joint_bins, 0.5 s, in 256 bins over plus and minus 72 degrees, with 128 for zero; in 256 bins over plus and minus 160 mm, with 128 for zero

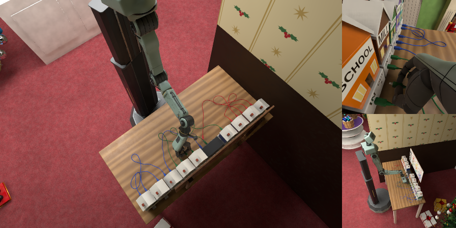R joints 22 4 82 -30 -66 110, 536 -275 26, 49 -2 -87, -38 -90 -20, 0, tips 22 42 128, 27 68 131, 8 54 76, -13 52 68. Torso joints 788. Base. Camera 691 -550 1485, -26 28 -92, 80 60 -4

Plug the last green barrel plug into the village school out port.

128 135 121 129 123 124 0 128 128 128 128 128 128 128 128 128 128 128 128 128 128 128 128
